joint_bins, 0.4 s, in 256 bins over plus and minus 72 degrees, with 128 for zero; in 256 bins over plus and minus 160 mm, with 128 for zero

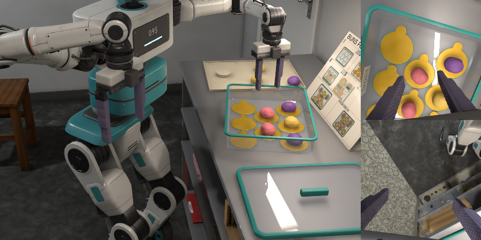R joints 2 110 20 116 -62 100 -149, 324 -391 270, 0 0 -100, 0 100 0, 128. L joints 86 64 -81 109 90 -96 4, 431 317 121, 1 0 -100, 65 76 0, 66. Torso joints 330. Base. Camera 1018 -1239 901, -46 74 -49, 85 53 0

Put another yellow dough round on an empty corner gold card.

128 128 128 128 128 128 128 255 124 160 132 133 130 130 101 131 128 128 128 128
